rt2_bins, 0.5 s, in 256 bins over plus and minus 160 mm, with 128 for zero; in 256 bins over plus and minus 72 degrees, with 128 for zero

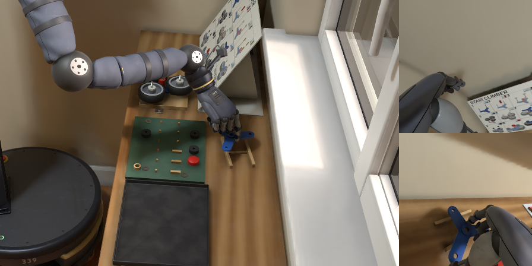R 557 -414 811, 12 6 -99, 54 -84 1, 50, tips 15 2 125, 15 90 126, 6 44 68, -9 40 60, -21 40 54. L 611 -23 1312, 0 0 -100, -100 0 0, 96, tips 15 12 123, 21 -106 124, 4 -106 125, -13 -107 122, -28 -104 102. Camera 111 -1605 1815, 24 74 -63, 97 -24 8

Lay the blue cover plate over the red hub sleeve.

0 90 168 141 126 130 161 161 128 128 128 128 128 128 128 129 125 127 129 126 128 129 127 128 128 128 128 128 128 0 128 128 128 128 128 128 128 128 128 128 128 128 128 128 128
